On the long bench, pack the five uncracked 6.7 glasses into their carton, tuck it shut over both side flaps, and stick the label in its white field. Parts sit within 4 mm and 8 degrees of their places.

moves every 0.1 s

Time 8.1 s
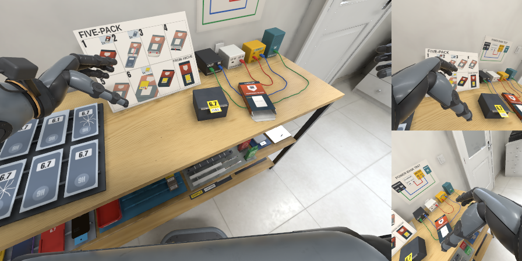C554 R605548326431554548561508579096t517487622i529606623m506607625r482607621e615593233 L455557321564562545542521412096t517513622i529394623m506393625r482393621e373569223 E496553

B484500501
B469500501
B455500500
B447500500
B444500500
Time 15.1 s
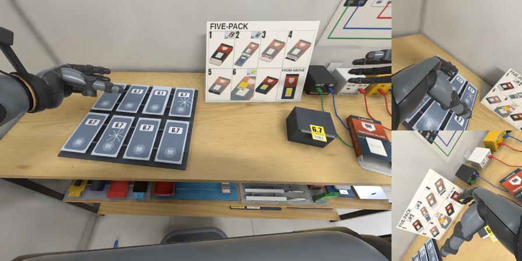C554 R603553336418529549556560557096t517480618i530613619m506613621r481612618e617590238 L449560326576546546561476424095t517509623i529398624m506397624r487460566e374571225 E496553

R498510513485511521500t500501500i500499501e500498511 L488508509486487481500
R499510512484511521500t500501500i500498501m500498501 L487508508485487481500
R499510512484512520500t500514504i499491503m500494501 L487509507485487481500
R499509511483512518500t500502501i500499500m500499500 L488509507486487482500
R500508510483513518500t500504501i500498501m500499500 L488510507486486482500
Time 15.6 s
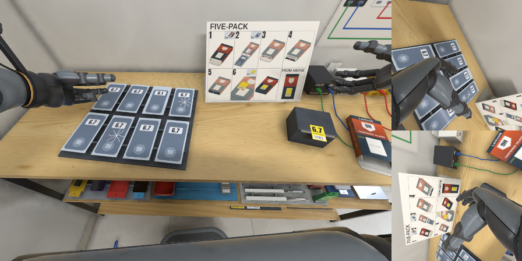C554 R602558343422515561535591523096t517486620i529608621m506610622r481612618e618588243 L442564331577533555561436453095t517509623i529398624m506397624r487460566e374572228 E496553

R501508509483513517500t500507502i500496501m500499501 L487510507486486483500
R501509509482513517500t500510503i500494502m500497501 L487510506486485484500
R502509508482514517500t500494499i500504499m500502500 L487511505485484484500
R503508506482515515500 L487511505485485484500
R504507505482515514500t500490497e501494510 L487511504485485484500
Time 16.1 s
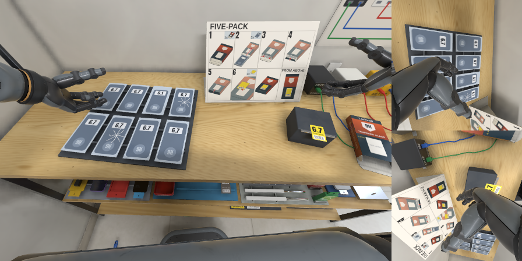C554 R604563348435515575506599485096t517484620i530610621m506611622r481612618e620584247 L435570334569527567545411490095t517509623i529398624m506397624r487460566e374572230 E496553

R505507504481515514500i500502499 L487512503485484485500
R506507504481516514500e506486504 L487512502485483486500
R507507503481516513500e508482499 L487512501485483486500
R508507501481516512500 L487512500485482486500
R509506500481516512500 L487512500484483487500
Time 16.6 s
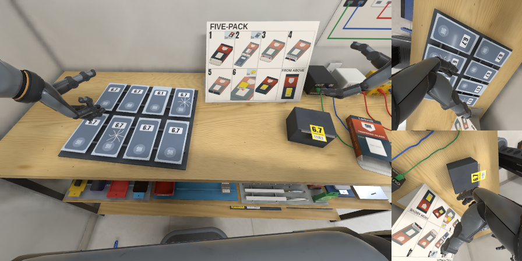C554 R608567350454530584473585455096t517482619i530611621m506611622r481612618e622578250 L427577336552532579517405527095t517509623i529398624m506397624r487460566e374571232 E496553

R510507500481517511500e505485501 L487512500484483487500
R511507499481518511500e507481498 L488513499484482488500
R512506497481518510500 L488512497484481489500
R513505496481518510500 L488511497484482489500
R514506496481518509500 L488511496484482489500
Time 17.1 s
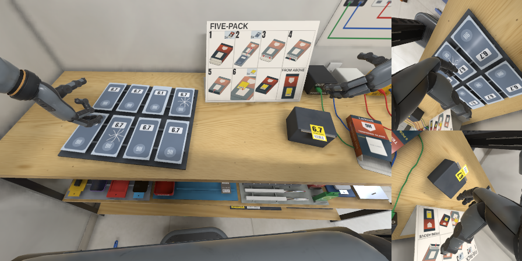C554 R615571348474553581441557443096t517482619i530611621m506611622r481612618e624569251 L420584335533547582482418555095t517509623i529398624m506397624r487460566e374570235 E496553

R514507496481518509500e503484501 L488511496484481490500
R515506495481519508500e504480499 L488510495484481490500
R518506493481520508500 L489510494483481490500
R518506492482520507500 L489509493483481491500
R519506493482520507500 L489508493483481492500
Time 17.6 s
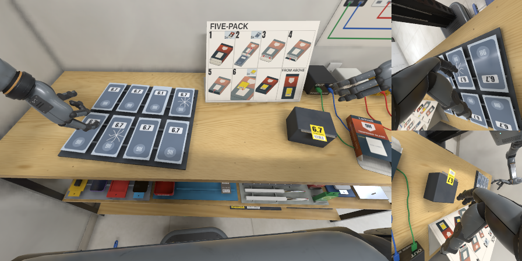C554 R625576344491576564415527455096t517482619i530611621m506611622r481612618e626562252 L413590331515568572448444564095t517509623i529398624m506397624r487460566e374568236 E496553

R520506492482520507500 L490508492483481493500
R520506491482520507500 L490507491482481493500
R521507490483520506500 L490506491483481493500
R522507490483521505500 L490505491483481493500
R523506489483522505500 L490504490482481494500
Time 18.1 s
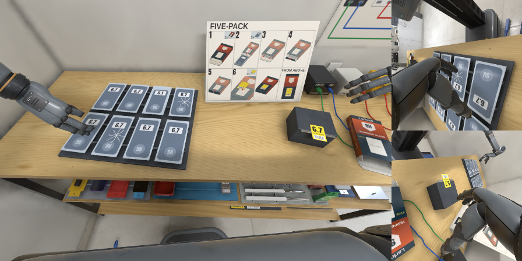C554 R637580338500593537401505486096t517482619i530611621m506611622r481612618e625558254 L407594326502587549420472554095t517509623i529398624m506397624r487460566e373566237 E496553

R523506489483523505500 L491503491482481494500
R524507488484523504500 L492503491482481495500
R526508487485523504500 L491502491482481495500
R534513482488521503500 L492502491483482496500
R544520474491518501500 L493504492484484496500
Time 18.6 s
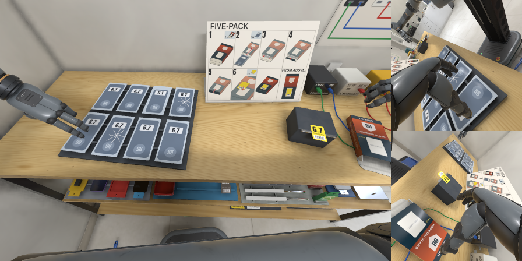C554 R653586329502599510404499527096t517482619i530611621m506612622r481612618e625555256 L402595320499598518404494528095t517509623i529398624m506397624r487460566e373564239 E496553

R540528476495512500500 L494509493487487497500
R524535486498506500500 L495515494489489498500
R508534495 L497519496493493498500e502510498
R501529499 L498521499497497499500
R500517501500500499500 L499515500
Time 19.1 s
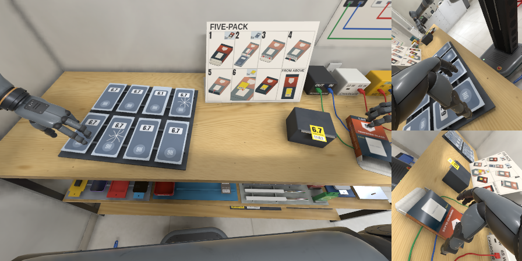C554 R661603323502600507406500535096t517482619i530611621m506612622r481612618e625559255 L400605317501600504401500514095t517509623i529398624m506397624r487460566e374568238 E496553

R500507500
L500501499
hold
L500500500
hold
R498502500
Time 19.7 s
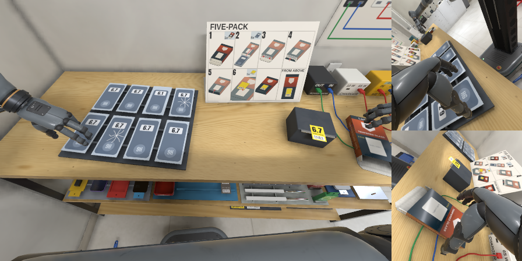C554 R662603323502600507406500535096t517482619i530611621m506612622r481612618e625560255 L400605317501600504401500515095t517509623i529398624m506397624r487460566e374568238 E496553

R490509501e502509491
R484516501
R487521501500499500500
R494523501
R498522502
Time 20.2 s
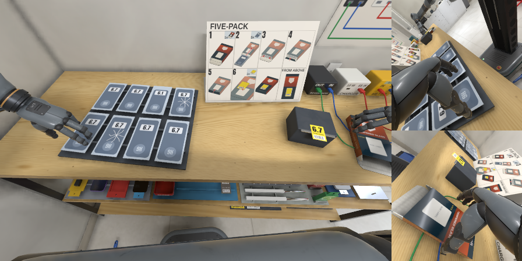C554 R656612324503600507406500535096t517482619i530611621m506612622r481612618e625565251 L400605317501600504401500515095t517509623i529398624m506397624r487460566e374568238 E496553

R500518502
R500510501
hold
R500500499
hold
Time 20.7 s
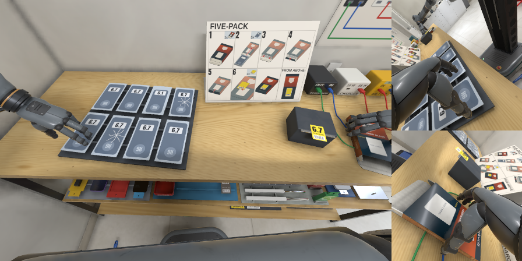C554 R656616324503600507406500535096t517482619i530611621m506612622r481612618e625567251 L400605317500600504401500515095t517509623i529398624m506397624r487460566e374568238 E496553

Rt500503502i500496502m500497502r500497502
Rt500509504i499491504m500491502r501492503
Rt500512504i499488504m500488502r501489503
Rt500513503i499490502m500489501r501489501
Rt500499500i500504499m500499501r501494500
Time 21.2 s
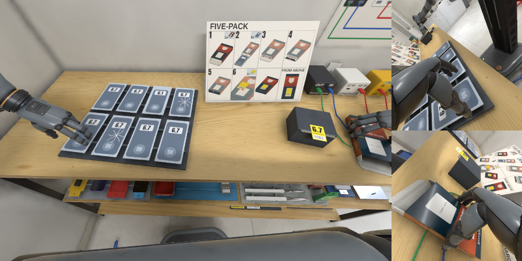C554 R656616324503600507406500535096t517488622i529602624m506602624r482602621e625567251 L400605317501600504401500515095t517509623i529398624m506397624r487460566e374568238 E496553

Rt500502501i500497501m500500501r500499500
Rt500507502i500494502m500499500r500499500
Rt500511503i499490503m500497500r500497501
Rt500511503m500497500
hold
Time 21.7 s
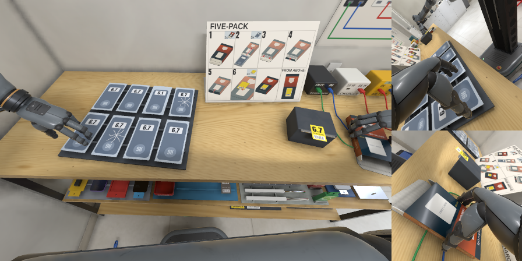C554 R656616324503600507406500535096t517488622i529602625m506601625r483600621e625567251 L400605317501600504401500515095t517509623i529398624m506397624r487460566e374568238 E496553

Ri500493501
hold
R499501499500501500500
R495501493500505500500
R489501485500509501500
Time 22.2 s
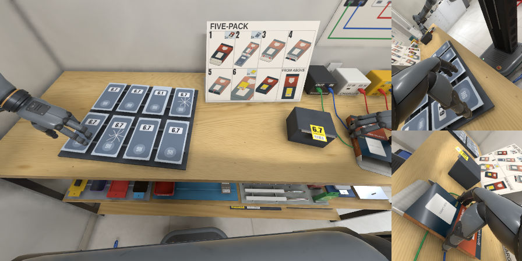C554 R655617323503600506407501538096t516487622i529600625m506601625r483600621e625567247 L400605317501600504401500515095t517509623i529398624m506397624r487460566e374568238 E496553

R484501477500513501500e503506450
R480501472500516501500e500508444
R479501469500518501500e495506439
R478501468500518501500e491505442
R478501468500518501500e486510446
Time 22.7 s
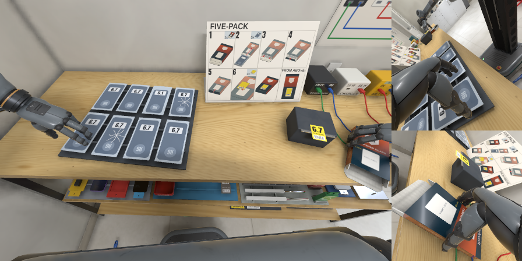C554 R645616309505600505422500563096t516487622i529600625m506601625r483600621e624570218 L400605317501600504401500515095t517509623i529398624m506397624r487460566e374568238 E496553

R478501468500519501500t502511503i500496501m500498500e482511449
R477502469500519501500
R473501470500518501500e475507453
R463501474500517501500e469518459
R455501481500515501500e465528466
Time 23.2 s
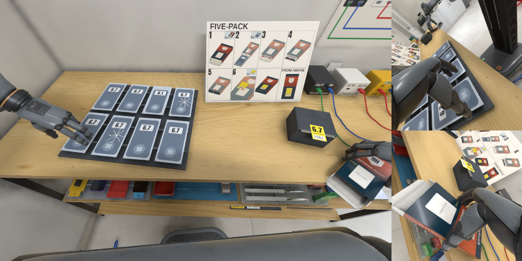C554 R631616293507600503447501585096t516488622i529601624m506601625r483601621e612575193 L400605317500600504401500515095t517509623i529398624m506397624r487460566e374568239 E496553

R449501489501511501500e467530478
R447501496500507501500e474523486
R446501500
R446501502500499501500
R446501503500496501500
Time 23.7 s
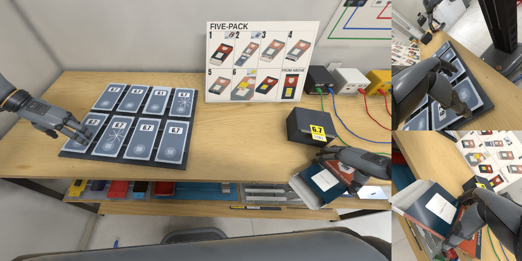C554 R603616290507600503457501590096t516488622i529601624m506601625r483600621e600584185 L400605317500600504401500515095t517509623i529398624m506397624r487460566e374568238 E496553

R447501505500493501500
R449501508500490501500
R450501512500488501500
R454501517501487501500
R457501521501486501500
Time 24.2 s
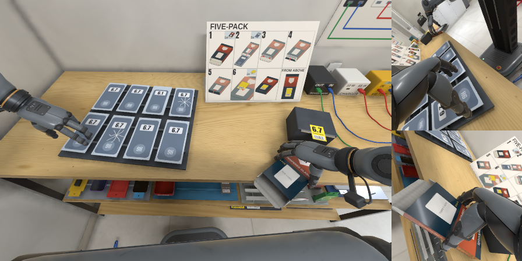C554 R575616296506600504441501581096t517488622i529601624m506601625r483600621e607586194 L400605317500600504401500515095t517509623i529398624m506397624r487460566e374568238 E496553

R462501524500486501500
R464501527500485501500
R467500528501485501500
R469500527501486501500
R475501522501488501500
